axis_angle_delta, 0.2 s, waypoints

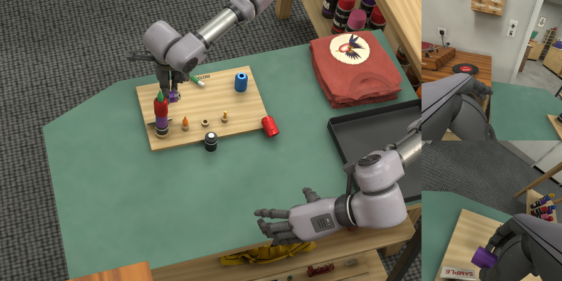R 349 -345 878, 27 33 -90, -73 -54 -42, 26, tips 15 23 124, 22 65 126, 5 63 125, -12 43 56, -28 40 51. L 450 122 1042, -15 -69 -71, -98 21 0, 96, tips 15 12 123, 26 -105 124, 5 -106 125, -16 -106 122, -40 -102 103. Base. Camera 1063 482 2321, -40 -38 -83, -71 70 3

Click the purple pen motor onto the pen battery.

right position: -1.0 2.5 1.1; rotation: 0.91 0.26 -0.32 14.0; gripper: 1.0; thumb: 0.1 0.8 -0.1; index: 0.0 -0.5 -0.1; middle: 0.0 -0.5 -0.1; ring: 0.0 -0.1 0.1; little: 0.0 0.0 0.0
left position: 0.0 0.0 0.0; thumb: 0.0 0.0 0.0
base: 0.0 0.0 0.0
